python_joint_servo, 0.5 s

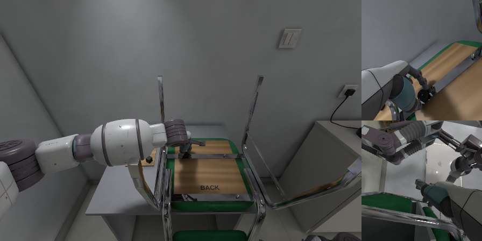R joints 10 22 23 97 111 -100 -154, 441 -319 696, 62 69 -37, -61 72 33, 0, tips 83 118 98, 33 101 130, 7 105 137. L joints 97 32 -86 106 37 -74 71, 741 -17 837, 0 0 -100, -99 14 0, 5, tips 3 -41 152, 41 -77 154, 9 -55 87. Torso joints 431. Base. Head 0 35. Camera 226 0 1401, 81 0 -58, 0 -100 0
right.servo_j([0.173, 0.390, 0.393, 1.695, 1.936, -1.749, -2.682])
right.gripper.move(0.000)
right.move_thumb(0.083, 0.118, 0.098)
right.move_index(0.033, 0.101, 0.130)
right.move_middle(0.007, 0.105, 0.137)
left.servo_j([1.693, 0.555, -1.495, 1.845, 0.641, -1.295, 1.242])
left.gripper.move(0.005)
left.move_thumb(0.003, -0.041, 0.152)
left.move_index(0.041, -0.077, 0.154)
left.move_middle(0.009, -0.055, 0.087)
torso.move(0.431)
base.move(0.000, 0.000, 0.000)
head.move(0.001, 0.619)

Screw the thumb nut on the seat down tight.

right.move_thumb(0.084, 0.118, 0.099)
left.gripper.move(0.002)
left.move_thumb(0.023, -0.045, 0.150)
left.move_index(0.024, -0.073, 0.151)
